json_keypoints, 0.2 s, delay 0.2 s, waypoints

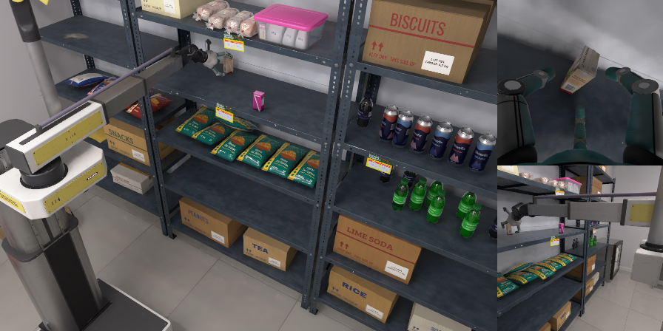R 47 1120 1318, 21 83 -51, 97 -25 0, 86, tips 0 -51 147, 44 25 147, -45 26 147. Camera 1308 -605 2312, -42 66 -62, 84 54 0
{"arm": {"points": [21.0, 1019.9, 1378.6, -4.8, 1133.3, 1317.6, 98.3, 1107.0, 1318.0], "thumb": [0.0, -51.1, 146.7], "index": [44.0, 25.5, 146.8], "middle": [-44.8, 25.8, 146.9]}}

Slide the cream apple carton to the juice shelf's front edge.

{"arm": {"points": [28.9, 1047.9, 1376.9, 12.2, 1158.3, 1315.2, 96.0, 1137.1, 1315.2], "thumb": [0.0, -41.8, 146.7], "index": [35.0, 19.5, 146.8], "middle": [-34.8, 19.8, 146.9]}}
